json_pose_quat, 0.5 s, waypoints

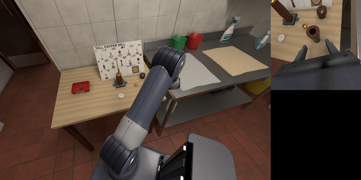R 57 -549 84, 61 -36 -71, -51 -86 0, 66. Camera -33 78 745, 23 -62 -75, -93 -35 0
{"arm": {"position": [0.057, -0.549, 0.084], "rotation": [0.100, 0.892, -0.242, 0.368], "gripper": 0.066}}

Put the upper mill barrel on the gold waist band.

{"arm": {"position": [0.109, -0.579, 0.024], "rotation": [0.101, 0.892, -0.237, 0.371]}}
